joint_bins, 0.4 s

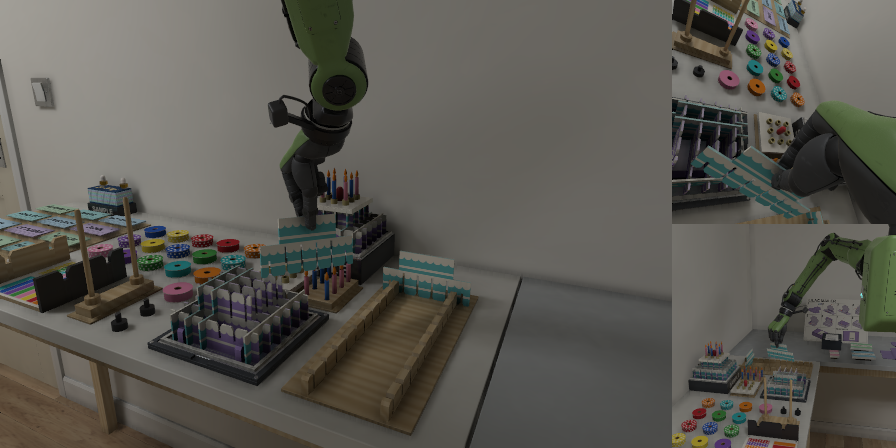R joints -55 112 90 25 64, 420 -440 175, 4 -11 -99, 60 80 -7, 0, tips 15 42 125, 16 55 126, 7 44 67, -10 41 59. Torso joints 867. Base. Camera -161 -729 367, 88 37 -29, 39 -92 0

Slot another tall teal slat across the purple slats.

129 118 142 151 75 0 128 128 128 128 128 128 128 128 128 128 128 128 129 128 128 128
